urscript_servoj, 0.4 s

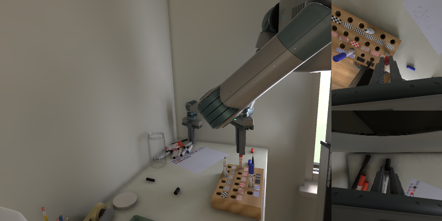R joints 15 9 41 76 -8 -85 79, 474 -594 18, 5 -15 -99, -86 50 -12, 16. L joints 50 -5 -107 107 49 -91 132, 257 -143 135, 0 0 -100, 24 -97 0, 14. Torso joints 921. Base. Camera 476 742 530, 12 -97 -21, -99 -11 -8
servoj([0.2691, 0.1620, 0.7148, 1.3224, -0.1343, -1.4896, 1.3727]) # right
rq_move(223) # right
servoj([0.8812, -0.0947, -1.8721, 1.8658, 0.8510, -1.5904, 2.3038]) # left
rq_move(226) # left
set_torso([0.921])
set_base([0.000, 0.000, 0.0000])

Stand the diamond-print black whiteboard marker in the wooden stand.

servoj([0.2606, 0.1816, 0.7297, 1.3108, -0.1164, -1.4828, 1.3556]) # right
rq_move(234) # right
rq_move(237) # left
